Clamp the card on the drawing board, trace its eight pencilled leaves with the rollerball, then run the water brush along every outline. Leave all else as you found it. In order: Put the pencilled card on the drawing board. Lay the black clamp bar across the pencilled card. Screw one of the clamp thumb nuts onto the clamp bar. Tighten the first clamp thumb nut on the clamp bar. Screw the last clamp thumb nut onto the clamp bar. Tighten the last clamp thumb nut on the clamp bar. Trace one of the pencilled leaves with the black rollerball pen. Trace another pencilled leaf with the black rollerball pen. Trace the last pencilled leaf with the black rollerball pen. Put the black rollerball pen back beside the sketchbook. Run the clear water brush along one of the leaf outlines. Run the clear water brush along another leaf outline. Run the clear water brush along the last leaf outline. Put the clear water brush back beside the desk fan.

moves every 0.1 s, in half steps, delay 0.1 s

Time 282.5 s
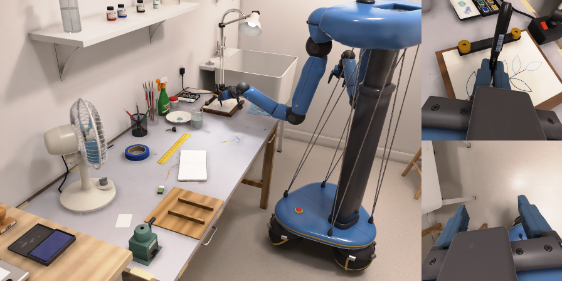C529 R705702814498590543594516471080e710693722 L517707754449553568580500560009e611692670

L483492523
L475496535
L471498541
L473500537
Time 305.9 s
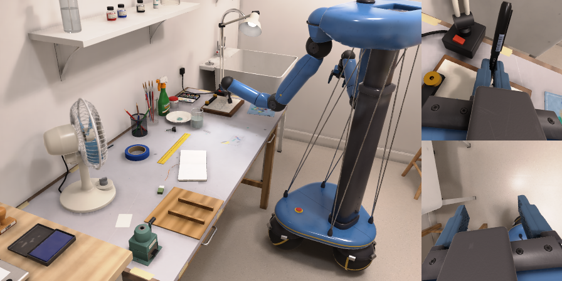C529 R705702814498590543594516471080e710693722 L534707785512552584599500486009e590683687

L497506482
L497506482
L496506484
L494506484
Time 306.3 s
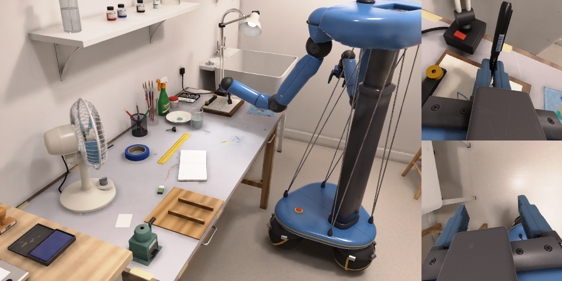C529 R705702814498590543594516471080e710693722 L533707783512552584599500486009e590684686

L492506484
L492506486
L490506488
L488506488
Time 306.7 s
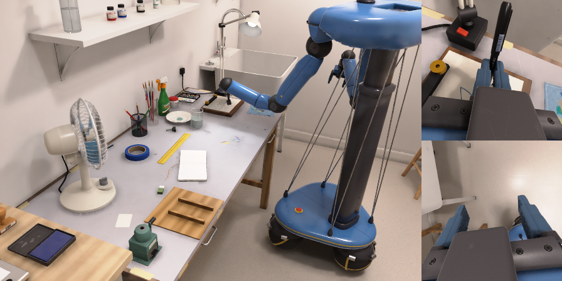C529 R705702814498590543594516471080e710693722 L532707780512552584599500486009e590684685

L488506488
L488506490
L488506490
L488504490
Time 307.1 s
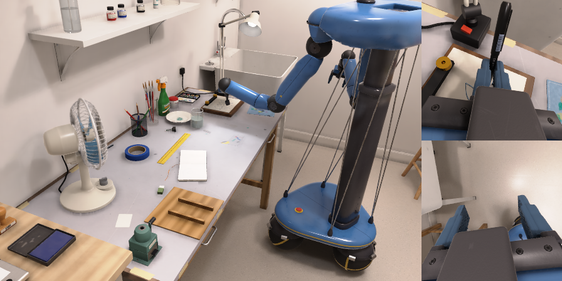C529 R705702814498590543594517471080e710693722 L530707778512553584599499486009e589683685

L490500494
L494494496
L498490498
L500488500
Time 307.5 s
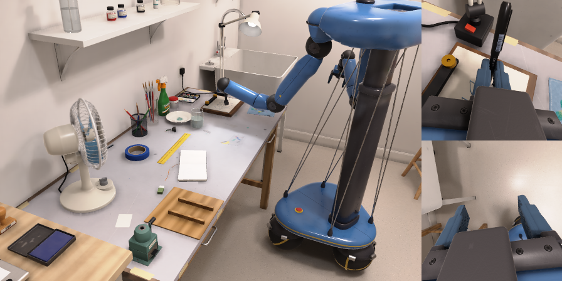C529 R705702814498590543594516471080e710693722 L528706777512553584599500486009e588683685

L502492500
L502496500
hold
hold
L500502512
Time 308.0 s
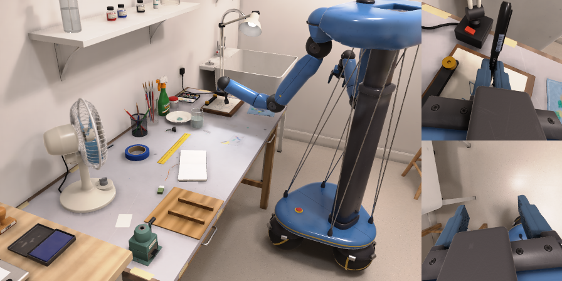C529 R705702814498590543594516471080e710693722 L529705777512553584599500486009e588683685

L501504526
L503504530
L503502528
L502502516
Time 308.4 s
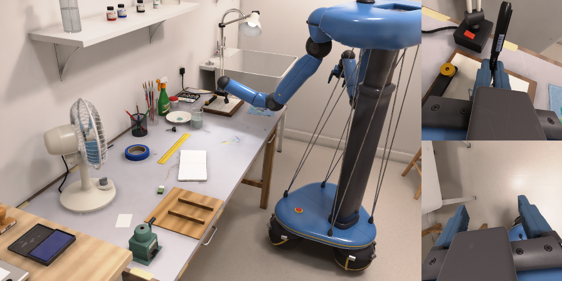C529 R705702814498590543594516471080e710693722 L529706782512553584599500486009e587682687

L500500506
hold
hold
L500502498
L500506498
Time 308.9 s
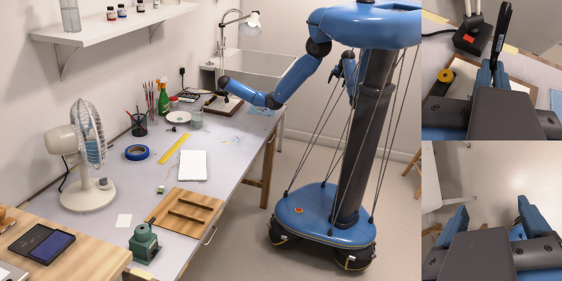C529 R705702814498590543594516471080e710693722 L529706784512553584599500486009e586681688

L500506500
L500506498
L498504494
L498506488
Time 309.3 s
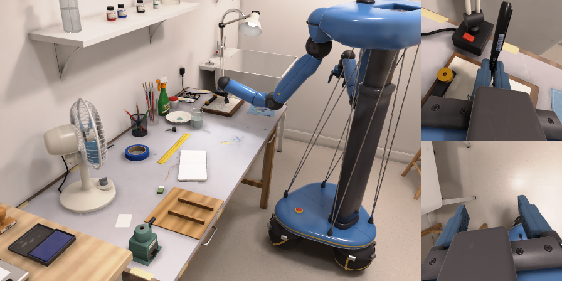C529 R705702814498590543594516471080e710693722 L529707784512553584599500486009e587681688

L498506486
L498506484
L499506482
L502506484
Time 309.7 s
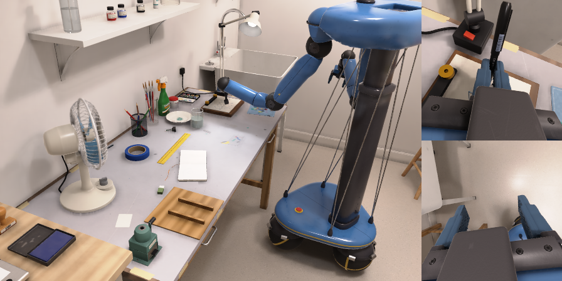C529 R705702814498590543594516471080e710693722 L529707782512552584599500486009e587682687

L502506484
L504506484
L504506484
L504504486
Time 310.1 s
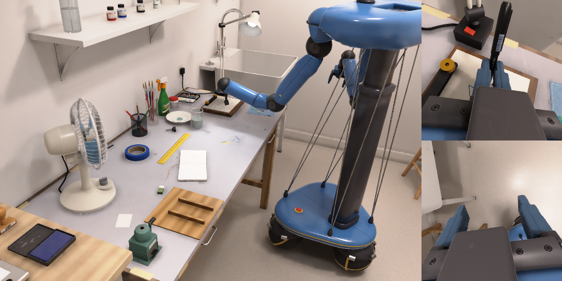C529 R705702814498590543594516471080e710693722 L529707779512553584599500486009e588683685

L502500490
L502494496
L500488498
L500488500
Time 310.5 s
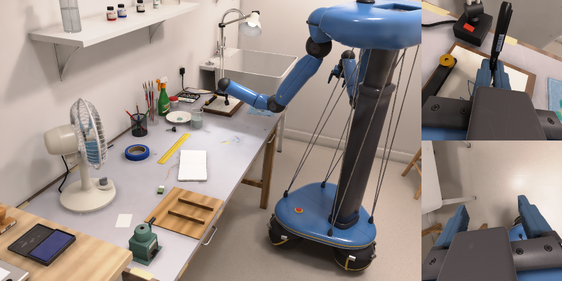C529 R705702814498590543594516471080e710693722 L529707777512553584599500486009e589683684

L500492500
hold
hold
hold
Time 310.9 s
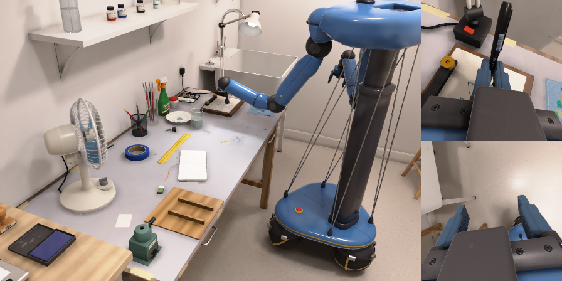C529 R705702814498590543594516471080e710693722 L529705777512553584599500486009e588683684

L500492496
L500482492
L495472476498502502500
L489466456494502504500
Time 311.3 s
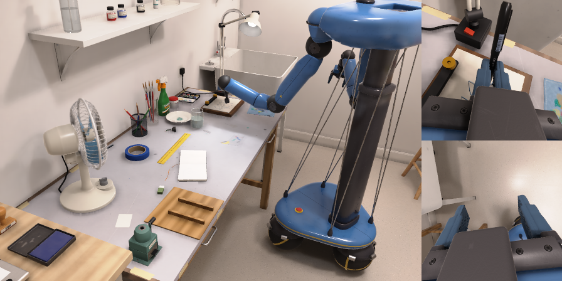C529 R705702814498590543594516471080e710693722 L529702776512553584599500486009e588683684

L484470434490504508500
L479478415486506510500
L475490403484508514500
L475502395480508517500
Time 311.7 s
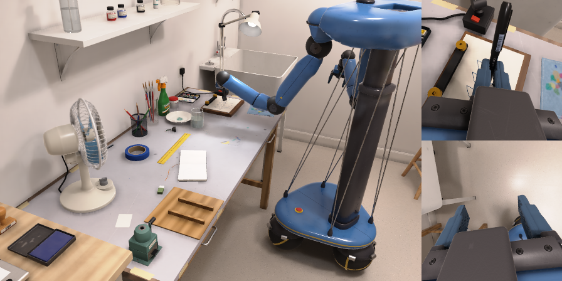C529 R705702814498590543594516471080e710693722 L525697760511561578598506482009e587684680

L475506393480510517500
L475508393480510517500
L473508393483510519500
L473506395487510522500
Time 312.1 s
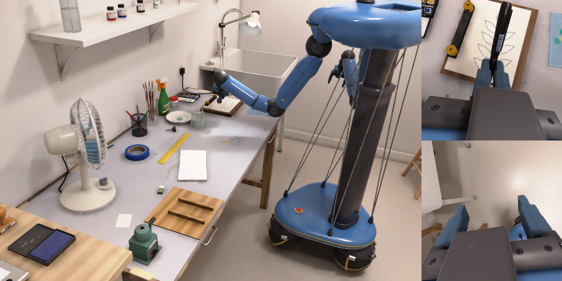C529 R705702814498590543594516471080e710693722 L520698736507573568595515474009e586685674

L471502395489510524500
L471496397493510526500
L473484403497508526500
L475476409499508526500
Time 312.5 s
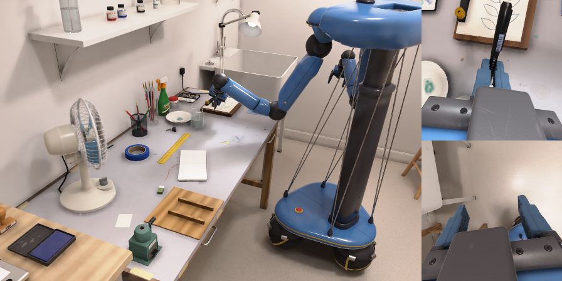C529 R705702814498590543594516471080e710693722 L513698713497577563589531466009e587686667

L476478419499506524500
L478488425497506520500
L478510425493506518500
L478530419491504518500
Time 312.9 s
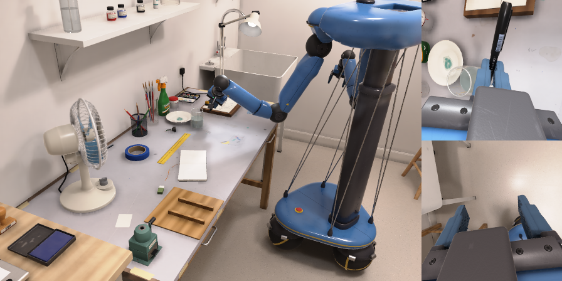C529 R705702814498590543594516471080e710693722 L508694695487577562580545461009e587686661

L477538411488504516500
L475534403484504516500
L473524397480506517500
L473516395476506513500
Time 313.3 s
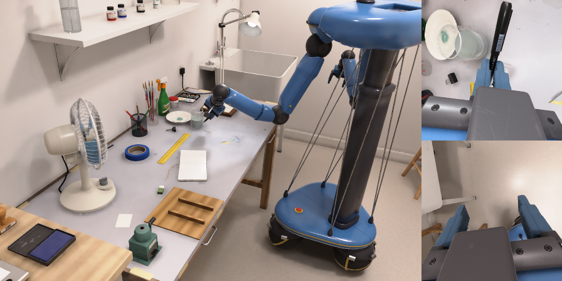C529 R705702814498590543594516471080e710693722 L503702675479581555572551453009e588686656

L475510395472506509500
L475508395468506505500
L477508399466506501500
L481506405464506497500
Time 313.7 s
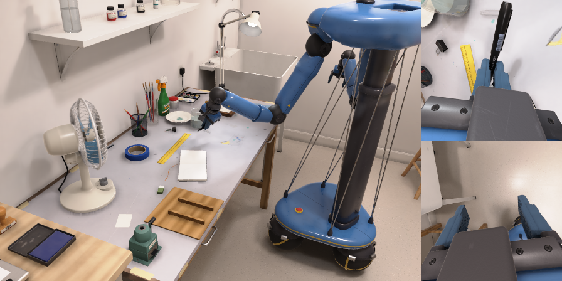C529 R705702814498590543594516471080e710693722 L497704651477589538567543439009e583683650

L483506414464506495500
L486508422464506491500
L488512430466506489500
L490518438468506487500
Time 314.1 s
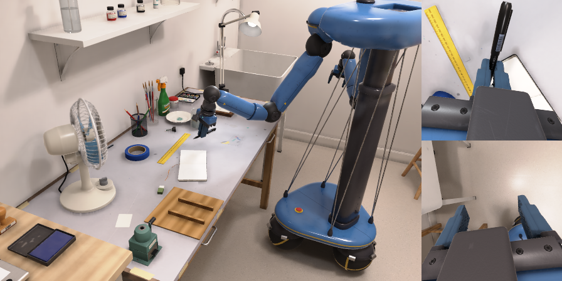C529 R705702814498590543594516471080e710693722 L494706632483598514565522427009e576679646

L490530442472504489500
L490542446478502491500
L491550456486500494500
L493548468492500496500
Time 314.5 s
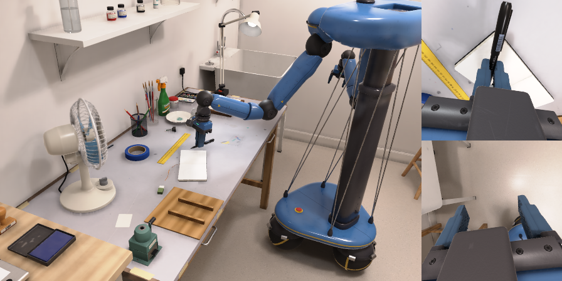C529 R705702814498590543594516471080e710693722 L492714620492600496564502423009e571675645

L497536482
L498522494
L500512500
L500504500500500500517
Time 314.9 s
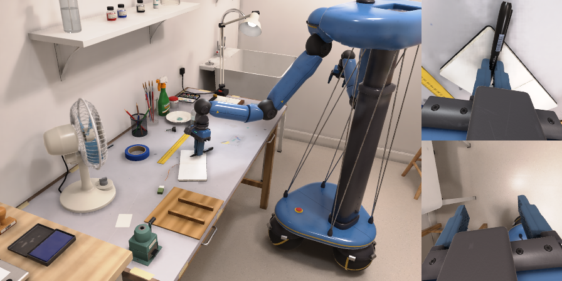C529 R705702814498590543594516471080e710693722 L491721616493600494564500423009e571675644

hold
L500500500
hold
hold
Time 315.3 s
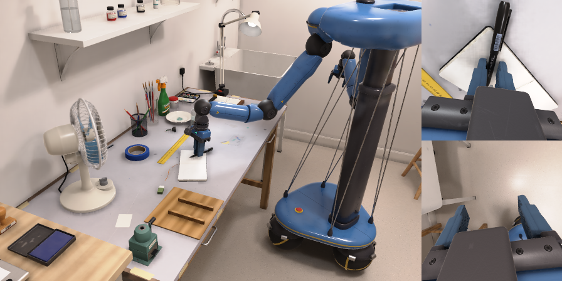C529 R705702814498590543594516471080e710693722 L491722616493600494564500423026e571675644

hold
hold
hold
L500492500
L500482502500498500500
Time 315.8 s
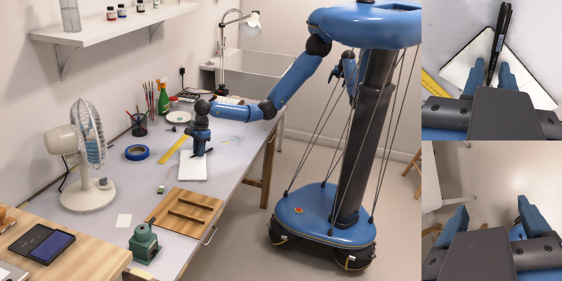C529 R705702814498590543594516471080e710693722 L491722616493600494564500423026e571675644

L502464508502492502500
L504450516506484504518
L507446528514468506500
L509448536520454507535
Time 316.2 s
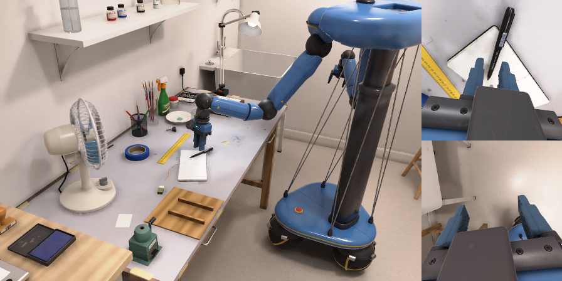C529 R705702814498590543594516471080e710693722 L492713619491600497571504430027e571675645

L511462542526442509500
L511478546532436509514
L511486548536434505500
L511488546536432503500
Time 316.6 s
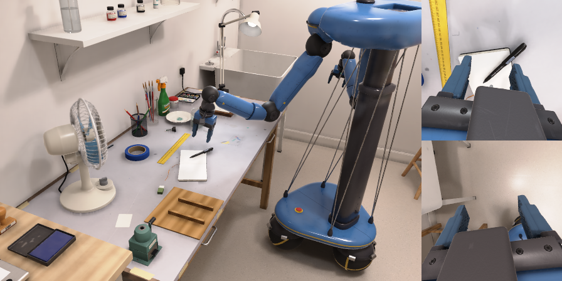C529 R705702814498590543594516471080e710693722 L494705629482598512593520470063e574677645

L511486546536432499500
L513482548538434495500
L513478548538434491500
L513476546538434489500
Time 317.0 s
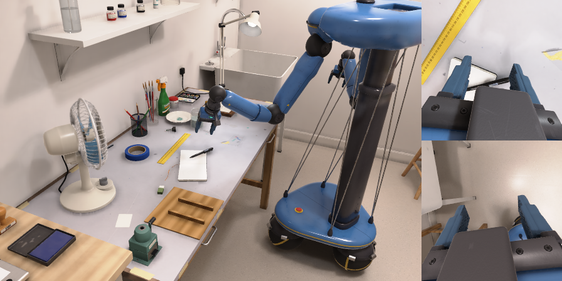C529 R705702814498590543594516471080e710693722 L497702639474593527595519526063e580681646

L511474546540436485500
L511472548541438483500
L513472548541438481500
L513472546539440477500
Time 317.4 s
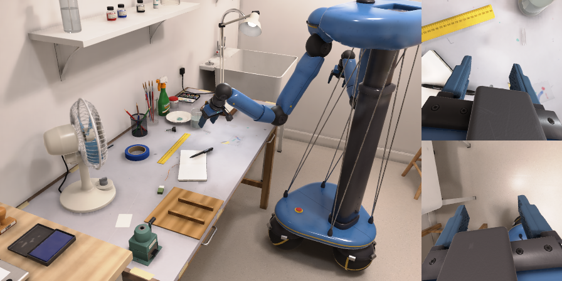C529 R705702814498590543594516471080e710693722 L500696650467586540572495570063e585684648

L513472544533448477500
L513474540525458479500
L509482530516474486500
L507490518508486492500
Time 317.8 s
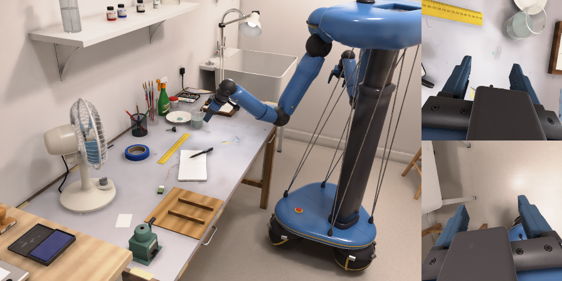C529 R705702814498590543594516471080e710693722 L502690659465581546540468586063e588685650

L504496508504494496500
L502498502
hold
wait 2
B499502500
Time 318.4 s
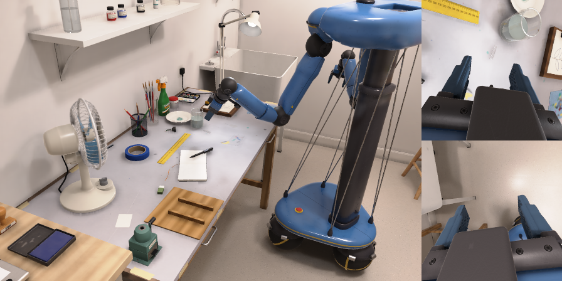C529 R705702814498590543594516471080e710693722 L503689660465581547535465587063e588686651

B497505500
B495509500
B494511500
B492514500
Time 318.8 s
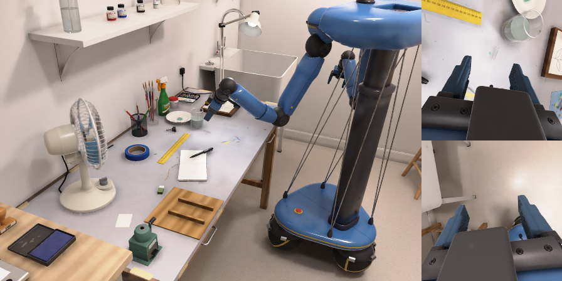C529 R704702811498590543594516471080e709693720 L502689658465581547535465587063e587686649

B491516500
B490518500
B489520500
B487523500
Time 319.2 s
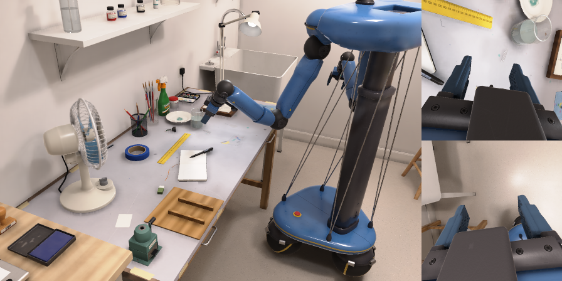C529 R700702803498590543594516471080e705693713 L499689650465581547535465587063e584686642

B485526500
B484528500
B484530500
B483532500
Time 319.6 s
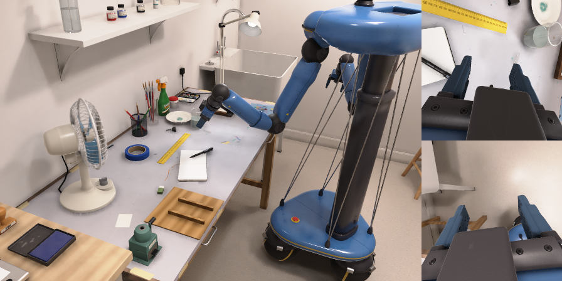C529 R695702791498590543594516471080e700693701 L493689637465581547535465587063e579686630

B481534500
B480535500
B479537500
B478539500
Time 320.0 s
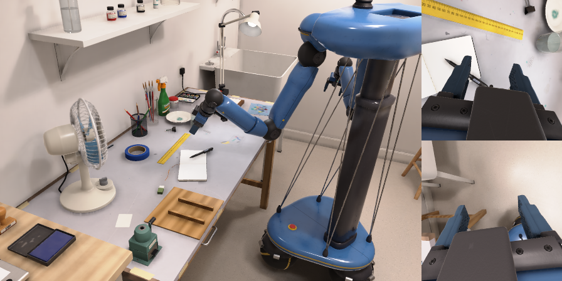C529 R688702775498590543594516471080e694693685 L486689622465581547535465587063e572686614

B477540500
B477541500
B476543500
B475544500
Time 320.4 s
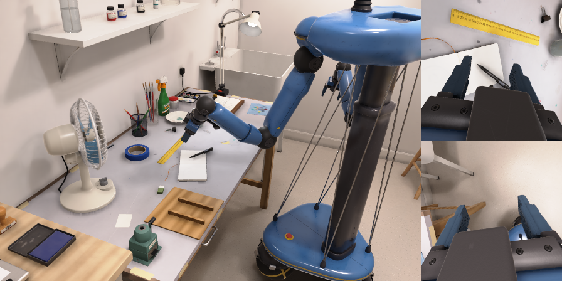C529 R680702756498590543594516471080e686693667 L478689602465581547535465587063e564686596

B475544500
B475545501
B475546501
B474546500
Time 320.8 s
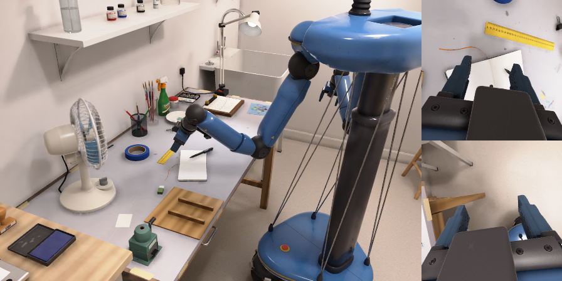C529 R670702735498590543594516471080e676693646 L469689581465581547535465587063e555686575

B474546500
B474547500
B474547500
B474546500
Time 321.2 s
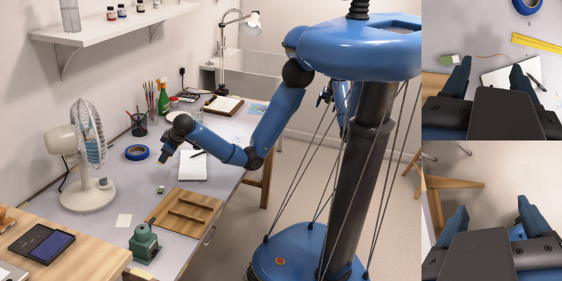C529 R661702713498590543594516471080e667693624 L459689559465581547535465587063e545686553

B474545500
B475545500
B476545500
B476544500
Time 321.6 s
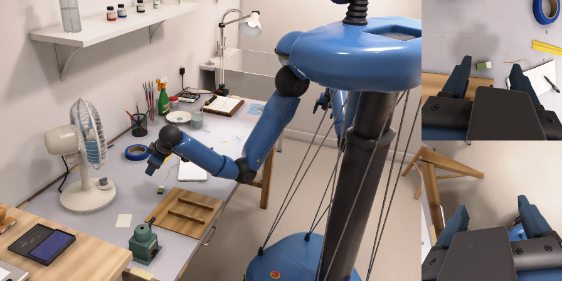C529 R652702692498590543594516471080e658693603 L450689538465581547535465587063e536686531

B476542500
B476541500
B478540500
B479539500
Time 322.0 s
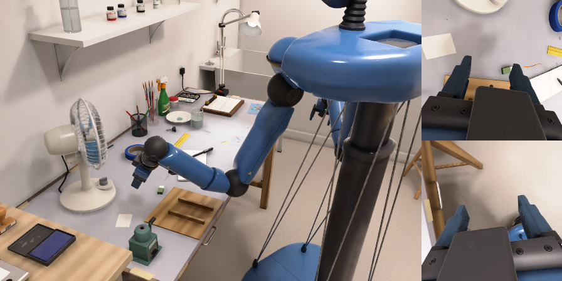C529 R643702672498590543594516471080e649693583 L442690518465581547535465587063e528686511

B479537500
B480535500
B481534500
B482532500
